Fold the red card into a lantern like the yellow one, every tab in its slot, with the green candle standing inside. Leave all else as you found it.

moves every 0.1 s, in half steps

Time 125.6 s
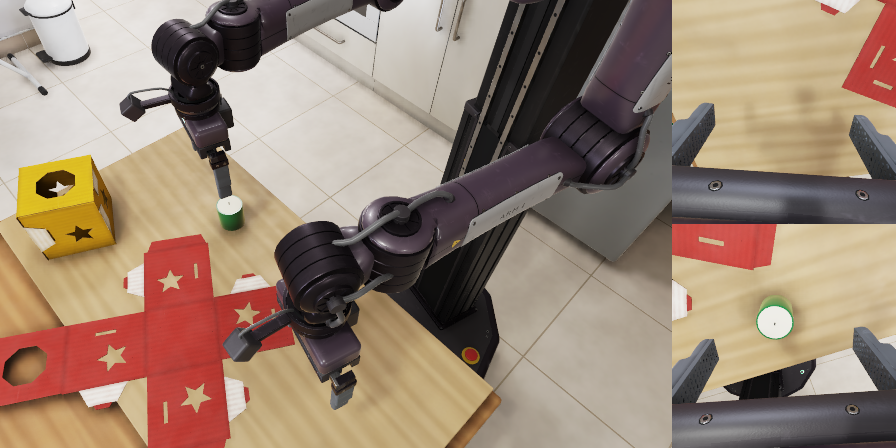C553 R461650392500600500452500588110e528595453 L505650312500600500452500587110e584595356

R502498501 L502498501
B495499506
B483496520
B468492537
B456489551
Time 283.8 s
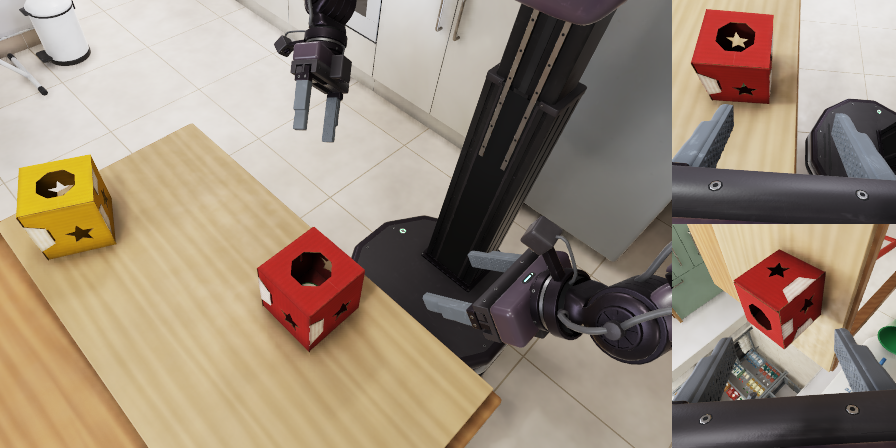C553 R503635399491560421550572549080e484551513 L546630331447564555572500569080e650564320

done
